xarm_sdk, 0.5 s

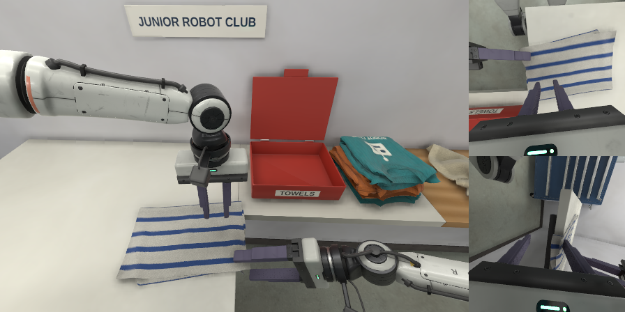R 351 -31 748, 13 91 -40, 6 40 91, 86. L 433 41 845, -3 0 -100, -6 100 1, 34. Base. Head 0 40. Camera 155 0 1249, 76 0 -64, 0 -100 0
right.set_servo_cartesian([350.5, -30.7, 747.8, 113.8, -0.1, 171.6])
right.set_gripper_position(569)
left.set_servo_cartesian([433.1, 41.4, 845.2, 179.7, -1.4, -176.6])
left.set_gripper_position(224)
base.move(0.0, 0.0, 0.0)
head.move(0.0, 40.2)

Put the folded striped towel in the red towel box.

right.set_servo_cartesian([351.0, -30.8, 746.7, 114.0, -0.1, 171.6])
right.set_gripper_position(565)
left.set_servo_cartesian([480.7, -5.8, 838.1, 179.8, -0.4, -177.6])
head.move(-0.1, 40.1)
